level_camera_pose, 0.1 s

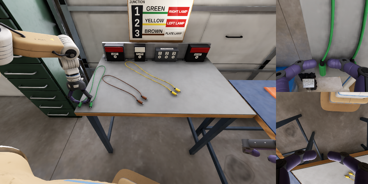R 298 300 77, 6 99 16, -94 0 35, 20, tips 0 -18 130, 0 18 130. L -314 482 386, -2 97 -25, 100 0 -5, 19, tips 0 18 129, 0 -18 130. Base. Head 21 45. Camera 481, 0 71 70, 100 0 0
R574575269506599516406500535020t500500500i500500500 L421621347498597475600500495019t500500500i500500500 B500500500 E500500

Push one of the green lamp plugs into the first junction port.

L421621347498597474600500495015t500496501i500504501
